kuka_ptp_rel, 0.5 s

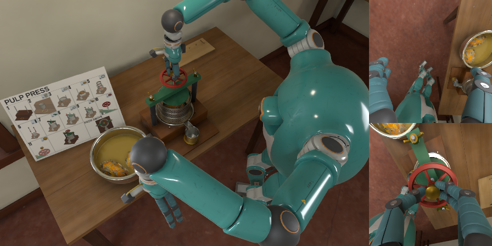R joints 136 47 -110 77 129 -80 110, 537 -99 330, 0 2 -100, 44 -90 -2, 19, tips 0 -16 145, 12 17 146, -12 22 146. L joints 116 83 -77 77 -74 108 -23, 499 406 391, 0 0 -100, 71 -70 0, 126, tips 0 88 137, 12 -87 139, -12 -87 139. Torso joints 456. Base. Camera 404 642 1104, 6 -56 -83, -99 -14 2

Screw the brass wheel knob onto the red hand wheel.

R: PTP_REL {A1 -0.21, A2 -0.32, A3 0.18, A4 -0.57, A5 -0.27, A6 0.06, A7 -0.66}
R: GRIP(3.4)
L: PTP_REL {A1 -0.02, A2 -0.06, A3 -0.02, A4 -0.16, A5 -0.03, A6 -0.01, A7 -0.10}
